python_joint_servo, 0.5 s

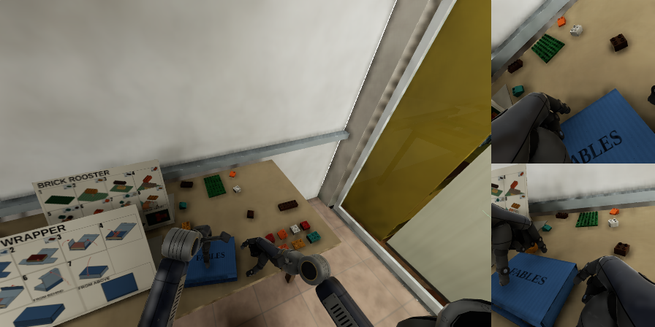R joints -59 -23 41 110 53 -45 11, 369 -28 819, -10 71 -70, 98 17 4, 49, tips 15 3 125, 15 91 125, 6 44 75, -10 40 66, -21 39 60. L joints -29 3 12 114 -7 -88 19, 413 108 826, -12 -8 -99, -99 -4 12, 71, tips 16 11 123, 16 -106 124, 6 -44 75, -10 -40 66, -21 -39 60. Torso joints 569. Base. Camera 119 -7 1444, 79 -6 -61, -7 -100 0
right.servo_j([-1.030, -0.408, 0.711, 1.920, 0.931, -0.787, 0.188])
right.gripper.move(0.049)
right.move_thumb(0.015, 0.003, 0.125)
right.move_index(0.015, 0.091, 0.125)
right.move_middle(0.006, 0.044, 0.075)
right.move_ring(-0.010, 0.040, 0.066)
right.move_little(-0.021, 0.039, 0.060)
left.servo_j([-0.507, 0.058, 0.214, 1.991, -0.118, -1.530, 0.326])
left.gripper.move(0.071)
left.move_thumb(0.016, 0.011, 0.123)
left.move_index(0.016, -0.106, 0.124)
left.move_middle(0.006, -0.044, 0.075)
left.move_ring(-0.010, -0.040, 0.066)
left.move_little(-0.021, -0.039, 0.060)
torso.move(0.569)
base.move(0.000, 0.000, 0.000)

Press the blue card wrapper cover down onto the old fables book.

right.servo_j([-1.027, -0.414, 0.705, 1.922, 0.933, -0.782, 0.188])
left.servo_j([-0.506, 0.059, 0.214, 1.991, -0.118, -1.530, 0.326])
left.move_thumb(0.015, 0.012, 0.123)
left.move_index(0.015, -0.105, 0.124)
left.move_ring(-0.011, -0.040, 0.066)
left.move_little(-0.021, -0.038, 0.060)
